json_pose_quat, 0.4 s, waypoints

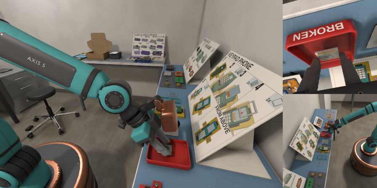R 656 241 36, 62 17 -76, -27 96 0, 35. Camera 728 -37 380, -42 77 -48, 88 47 -2
{"arm": {"position": [0.656, 0.241, 0.036], "rotation": [0.341, -0.127, 0.930, 0.046], "gripper": 0.035}}

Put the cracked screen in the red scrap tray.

{"arm": {"position": [0.656, 0.242, 0.021], "gripper": 0.050}}
